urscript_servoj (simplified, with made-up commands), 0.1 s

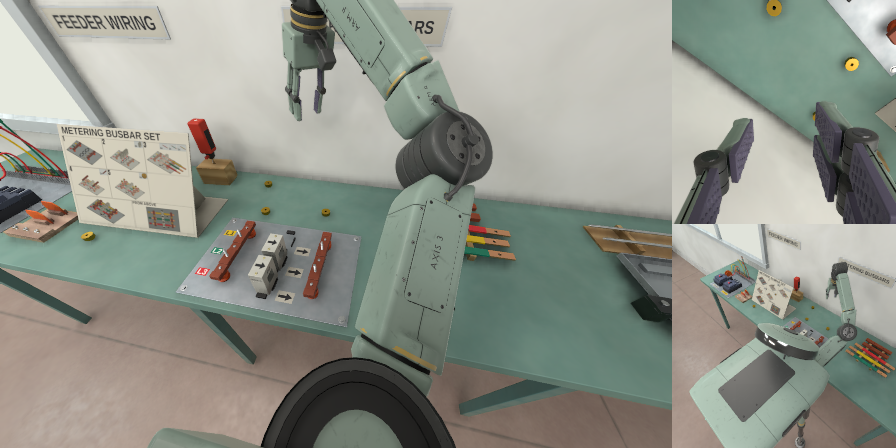R joints 17 113 -59 65 -83 112 -167, 775 201 325, 19 18 -96, -68 73 0, 45. Torso joints 618. Base. Head 12 45. Camera 236 17 500, 69 15 -71, 21 -98 0
servoj([0.2968, 1.9698, -1.0317, 1.1314, -1.4566, 1.9468, -2.9192])
rq_move(160)
set_torso([0.618])
set_base([0.000, 0.000, 0.0000])
set_head([0.2092, 0.7841])

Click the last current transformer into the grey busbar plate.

set_base([0.002, 0.026, 0.0001])
